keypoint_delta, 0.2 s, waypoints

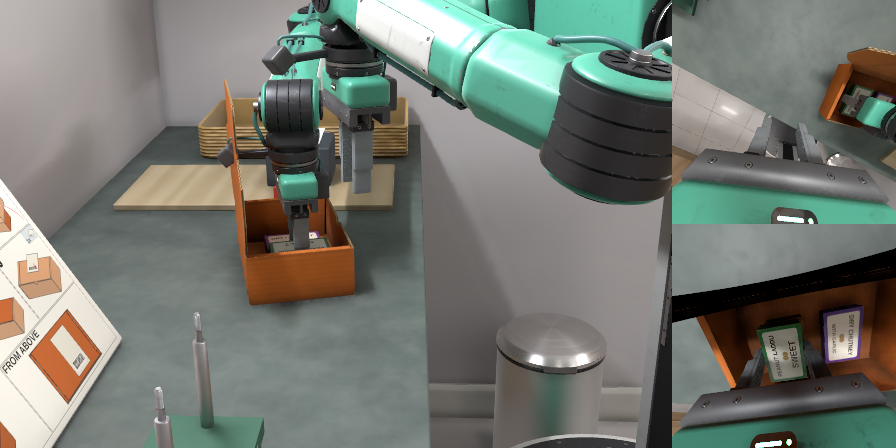R -67 472 1118, 1 100 0, -16 0 99, 54. L 14 305 933, -1 100 -1, -27 1 96, 36. Base. Camera 518, -1 36 93, 100 3 0

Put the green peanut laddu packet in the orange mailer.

R500500500502500485497500517 L500500500 B500500500
